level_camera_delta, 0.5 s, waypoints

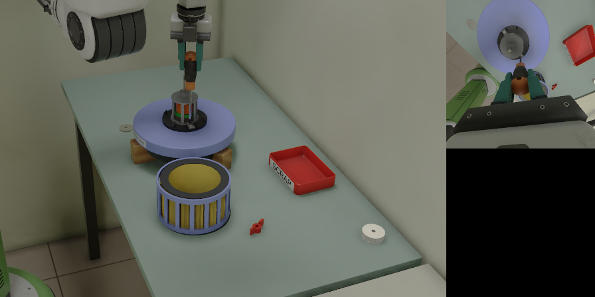R -56 712 1488, 0 100 -2, 100 0 -4, 30. Base. Camera 998, 2 54 84, 100 -3 0

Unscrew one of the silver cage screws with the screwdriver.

R500508500501477500491 B500500500
